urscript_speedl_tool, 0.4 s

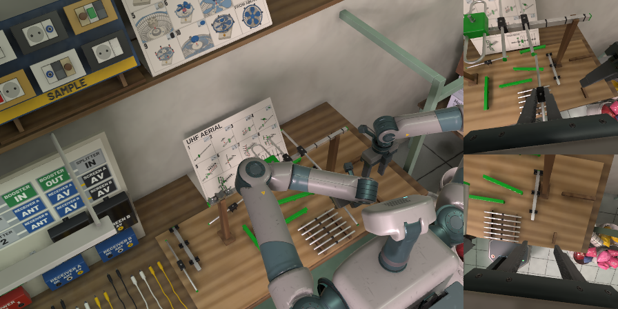R 427 1438 1064, 0 100 1, 84 0 54, 70. L 281 1414 965, -16 85 51, 90 -9 43, 19. Base. Camera 1666, -5 77 64, 100 6 0

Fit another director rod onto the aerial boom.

speedl(in_tool([0.000, 0.000, 0.000, 0.00, 0.00, 0.00]), a=5) # right
rq_move(116) # right
speedl(in_tool([0.210, 0.071, -0.008, -0.04, -0.04, -0.04]), a=5) # left
rq_move(254) # left
set_base([0.000, 0.000, 0.000])
